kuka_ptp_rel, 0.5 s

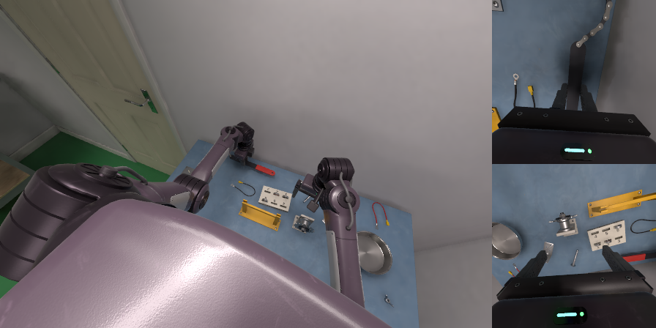R joints 8 -5 -27 99 -2 -109 30, 443 -27 190, 0 0 -100, 0 100 0, 110. L joints 25 10 7 54 -29 -78 -66, 560 318 41, 1 1 -100, 99 10 1, 24. Torso joints 945. Base. Camera 119 39 794, 48 29 -83, 52 -85 0

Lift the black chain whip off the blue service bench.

R: PTP_REL {A1 0.17, A2 -0.09, A3 0.05, A4 -0.30, A5 0.00, A6 0.05, A7 -0.03}
L: PTP_REL {A1 -16.56, A2 -8.87, A3 10.07, A4 31.03, A5 5.36, A6 -10.97, A7 17.64}
L: GRIP(0.0)
